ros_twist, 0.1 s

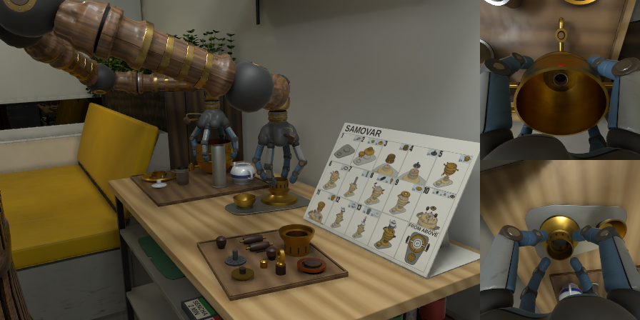R 765 17 84, 0 0 -100, -58 82 0, 71, tips 0 -45 178, 45 1 178, 0 45 179, -45 1 178. L 743 468 88, 0 0 -100, -69 73 0, 143, tips 0 82 179, 80 1 179, 1 -80 179, -83 1 179. Base. Camera 38 -1150 451, 44 87 -22, 89 -46 -4

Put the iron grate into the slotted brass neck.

right_twist: {linear: {x: -0.063, y: -0.062, z: 0.131}, angular: {x: 0.00, y: 0.00, z: 0.00}}
right_gripper: {position: 0.069}
right_thumb: {thumb_x: 0.000, thumb_y: 0.030, thumb_z: 0.001}
right_index: {index_x: -0.034, index_y: -0.002, index_z: 0.000}
right_middle: {middle_x: 0.000, middle_y: -0.037, middle_z: 0.000}
right_ring: {ring_x: 0.034, ring_y: -0.002, ring_z: 0.000}
left_twist: {linear: {x: 0.000, y: 0.000, z: 0.000}, angular: {x: 0.00, y: 0.00, z: 0.00}}
left_gripper: {position: 0.127}
left_thumb: {thumb_x: 0.000, thumb_y: 0.000, thumb_z: 0.000}
left_index: {index_x: 0.000, index_y: 0.000, index_z: 0.000}
left_middle: {middle_x: 0.000, middle_y: 0.000, middle_z: 0.000}
left_ring: {ring_x: 0.000, ring_y: 0.000, ring_z: 0.000}
cmd_vel: {linear: {x: 0.000, y: 0.000}, angular: {z: 0.00}}
